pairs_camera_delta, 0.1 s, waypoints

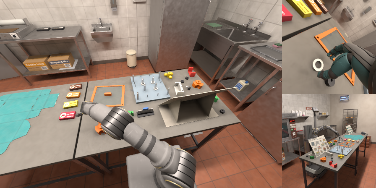R -323 129 795, 1 68 73, -20 -71 67, 52, tips 13 7 104, 18 72 105, 3 71 105. Base. Head -12 47. Camera 713, 0 -68 -73

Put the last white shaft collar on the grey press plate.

position x=-8 y=+11 z=+7 rotation rx=+0.1 ry=-0.2 rz=+0.7 grip=+1 thumb thumb_x=+0 thumb_y=+0 thumb_z=+0 index index_x=+0 index_y=+0 index_z=+0 middle middle_x=+0 middle_y=+0 middle_z=+0 | base forward=+0 left=+0 turn_left=+0.0
